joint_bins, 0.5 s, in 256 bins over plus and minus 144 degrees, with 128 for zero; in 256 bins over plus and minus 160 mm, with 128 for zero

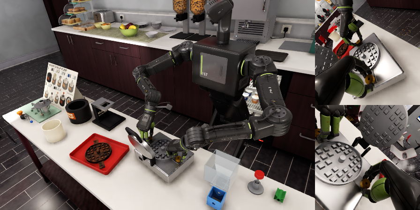R joints 61 40 -77 110 37 -68 57, 498 -104 883, 0 1 -100, 96 27 1, 19, tips 15 31 124, 24 65 125, 6 64 125, -10 42 56, -22 41 51. L joints 75 39 -89 84 107 -55 -51, 499 104 886, 0 1 -100, -6 100 1, 19, tips 16 -30 124, 23 -65 125, 5 -63 125, -10 -41 57, -22 -41 51. Torso joints 443. Base. Camera 991 569 1626, -54 -64 -54, -72 69 -8

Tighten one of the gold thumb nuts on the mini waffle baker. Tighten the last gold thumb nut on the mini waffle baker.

125 112 133 119 118 93 167 10 128 128 128 128 128 128 128 128 128 128 128 128 128 128 128 130 110 129 100 134 94 79 12 128 128 128 128 128 128 128 128 128 128 127 127 128 127 127 127 128 128 128
